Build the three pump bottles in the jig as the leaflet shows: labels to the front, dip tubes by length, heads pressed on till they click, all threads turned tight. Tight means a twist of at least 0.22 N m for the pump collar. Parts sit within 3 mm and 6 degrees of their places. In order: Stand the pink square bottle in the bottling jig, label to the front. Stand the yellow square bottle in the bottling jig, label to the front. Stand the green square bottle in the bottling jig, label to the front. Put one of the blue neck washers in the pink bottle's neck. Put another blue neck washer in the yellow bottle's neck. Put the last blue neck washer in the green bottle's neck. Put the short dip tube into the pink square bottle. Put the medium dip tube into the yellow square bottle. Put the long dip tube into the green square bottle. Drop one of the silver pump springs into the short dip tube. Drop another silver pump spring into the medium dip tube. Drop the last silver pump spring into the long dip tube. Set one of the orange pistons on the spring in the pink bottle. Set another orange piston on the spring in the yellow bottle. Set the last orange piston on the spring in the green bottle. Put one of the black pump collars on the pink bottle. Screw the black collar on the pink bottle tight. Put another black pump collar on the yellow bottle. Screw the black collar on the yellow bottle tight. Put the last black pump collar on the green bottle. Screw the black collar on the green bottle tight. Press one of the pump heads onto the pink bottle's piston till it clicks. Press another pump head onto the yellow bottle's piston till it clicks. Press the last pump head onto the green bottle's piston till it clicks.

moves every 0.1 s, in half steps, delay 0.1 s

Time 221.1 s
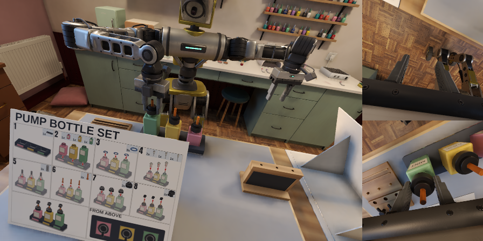C538 R484595379500600500586500449043e417540405 L612582403500600500400500495052e651548460

R500504500500618500500
R500504500500620500500
R500504500500612500500
R500502500500570500500
hold
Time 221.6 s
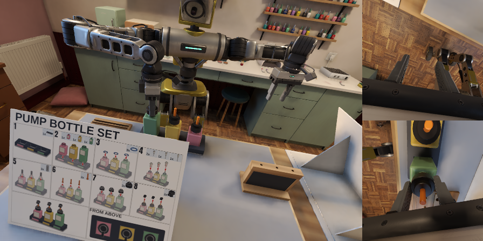C538 R484595379500600500506500400043e417539405 L612581403500600500400500495052e651548460

hold
hold
R500502500500500500510
R500502500500500500509
hold
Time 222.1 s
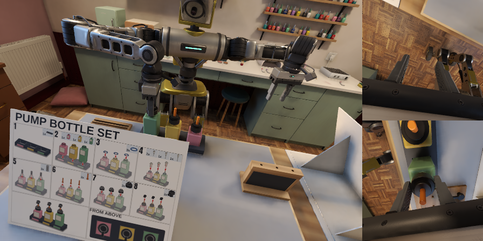C538 R484595379500600500495500400053e417539405 L612581403500600500400500495052e651548460

hold
R500500500500476500500e499494502
R500500500500432500500
R500500500500400500500
R500500500500390500500
